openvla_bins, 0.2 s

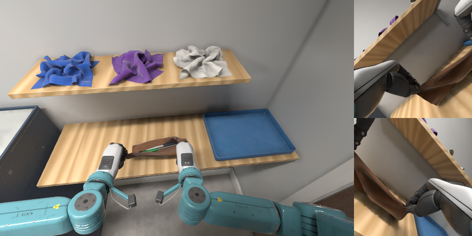R 18 123 581, -2 13 99, -3 -99 13, 0, tips 14 39 125, 21 48 125, 5 48 125. L -186 124 558, -2 13 99, 3 99 -12, 0, tips 17 -41 125, 21 -50 125, 6 -43 123. Base. Camera 612, 0 -68 -74

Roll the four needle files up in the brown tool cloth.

127 120 130 128 127 127 0 128 128 128 128 128 128 128 128 128 127 119 129 128 127 127 0 128 128 128 128 128 128 128 128 128 128 128 128
